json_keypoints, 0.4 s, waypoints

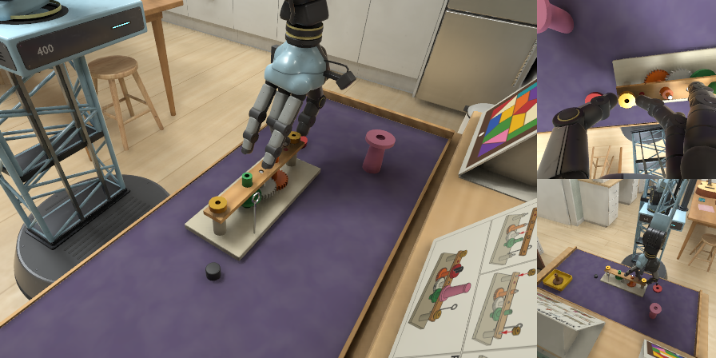R 705 70 903, 0 0 -100, -25 -97 0, 29, tips 0 -27 176, 30 105 172, 0 25 178, -30 97 176. Camera 934 -464 1277, -35 67 -65, 87 49 4
{"arm": {"points": [704.8, 69.9, 1023.3, 711.4, 94.2, 903.4, 699.3, 46.5, 903.1], "thumb": [0.0, -27.0, 175.6], "index": [30.3, 104.6, 172.2], "middle": [0.0, 25.4, 177.5], "ring": [-30.3, 97.2, 175.6]}}

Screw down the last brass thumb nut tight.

{"arm": {"points": [704.8, 69.4, 1023.5, 706.5, 95.8, 903.6, 704.1, 44.0, 903.4], "thumb": [0.0, -29.3, 175.6], "index": [30.3, 120.3, 160.3], "middle": [0.0, 26.5, 177.5], "ring": [-30.3, 114.8, 165.0]}}
